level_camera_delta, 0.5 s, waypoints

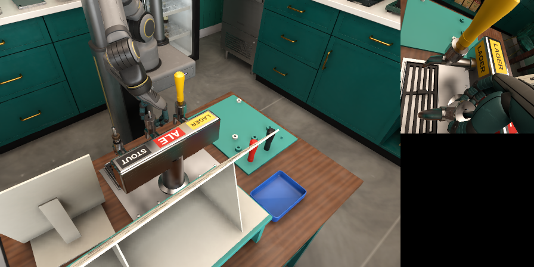R -135 541 599, -32 95 2, 94 32 -10, 31, tips 15 17 104, 20 60 105, 5 61 105. Base. Camera 747, 1 71 71, 100 -2 0

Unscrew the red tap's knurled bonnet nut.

R498499501501351500485t498516496i499491498m500492498 B500500500
